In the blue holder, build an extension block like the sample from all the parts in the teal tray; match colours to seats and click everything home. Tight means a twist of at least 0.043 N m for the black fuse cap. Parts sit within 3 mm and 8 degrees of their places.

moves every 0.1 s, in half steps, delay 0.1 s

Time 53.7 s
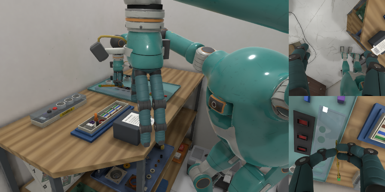C525 R470594488502600502493502400000t500491630i512507631m488507631e530533532 L500544324500600500479500598126t500575645i512426647m488426647e566506298

R495500444500432500500
R495500444500432500500
R494500445500430500500
R495500444500430500500
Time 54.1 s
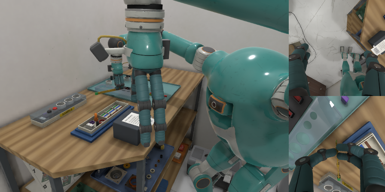C525 R469594476501600503543502410000t500491630i512507631m488507631e523533526 L500544324500600500479500598126t500575645i512426647m488426647e566506298

R496500442500432500500e468500466
R495502439502434501500e469498464
R495506439502446501500
R496512442500462500500
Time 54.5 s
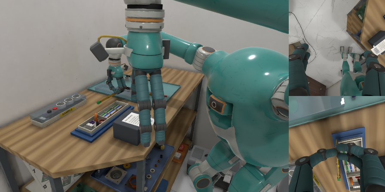C525 R468595463500600505581503441000t500491630i512507631m488507631e516533519 L500544324500600500479500598126t500575645i512426647m488426647e566506298

R498520461498480499500
R498526481
R498520495
hold
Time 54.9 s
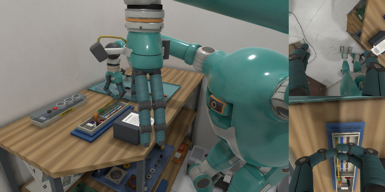C525 R468599456500600504588502452000t500491630i512507631m488507631e512535514 L500544324500600500479500598126t500575645i512426647m488426647e566506298

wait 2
R499502502
R499506502501502503500
R500510500
R500510500
